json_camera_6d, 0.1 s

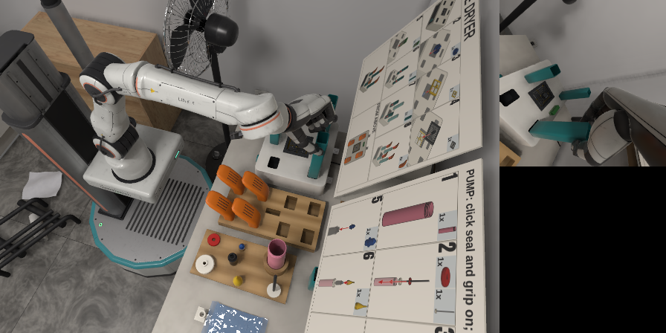R 189 -69 904, 58 55 60, 30 -83 47, 21, tips 21 37 176, 21 94 178, 9 64 89, -14 61 80, -31 59 72. Base. Camera 979, -4 -50 -87
{"arm": {"position": [0.189, -0.069, 0.904], "rotation": [-0.758, 0.096, 0.645, 0.297, -0.830, 0.472], "gripper": 0.021, "thumb": [0.021, 0.037, 0.176], "index": [0.021, 0.094, 0.178], "middle": [0.009, 0.064, 0.089], "ring": [-0.014, 0.061, 0.080], "little": [-0.031, 0.059, 0.072]}, "base": [0.000, 0.000, 0.000]}

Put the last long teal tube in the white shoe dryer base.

{"arm": {"position": [0.190, -0.069, 0.908], "rotation": [-0.752, 0.080, 0.654, 0.319, -0.824, 0.468], "gripper": 0.006, "thumb": [0.023, 0.062, 0.170], "index": [0.025, 0.070, 0.170], "middle": [0.009, 0.064, 0.089], "ring": [-0.015, 0.060, 0.080], "little": [-0.030, 0.059, 0.072]}, "base": [0.000, 0.000, 0.000]}
